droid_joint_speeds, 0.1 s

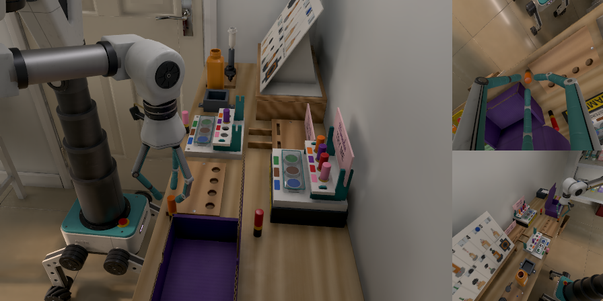R joints 71 85 -84 131 79 -81 21, 398 -403 929, 0 0 -100, 90 44 0, 33, tips 0 -23 199, 20 11 199, -20 12 199. Torso joints 417. Base. Camera 572 -964 1486, -8 79 -61, 99 10 1

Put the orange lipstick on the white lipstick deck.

[-0.08, -0.03, -0.04, -0.04, -0.07, 0.08, 0.00, 0.84, 0.000, 0.026, -0.002, -0.016, -0.010, 0.000, 0.021, -0.010, 0.000, 0.000, 0.000, 0.000, 0.00]
